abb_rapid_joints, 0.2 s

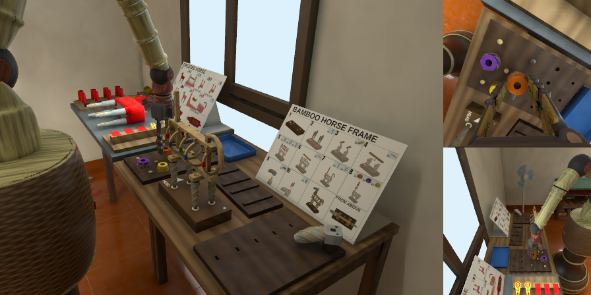R joints -27 26 41 86 0 27 85, 519 253 803, 0 0 -100, 84 53 0, 50. Torso joints 251. Base. Camera 109 -818 1320, 48 77 -42, 86 -52 2
MoveAbsJ [-27.3,26.0,40.9,86.0,0.1,26.9,84.9], vmax, fine, tool0;
g_MoveTo 50.1;
Set_torso [251.4];
Set_base [0.0,0.0,0.0];

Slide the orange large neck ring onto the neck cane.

MoveAbsJ [-27.1,20.7,38.9,88.8,0.1,31.6,84.7], vmax, fine, tool0;
g_MoveTo 48.7;
Set_base [0.0,-0.1,0.0];
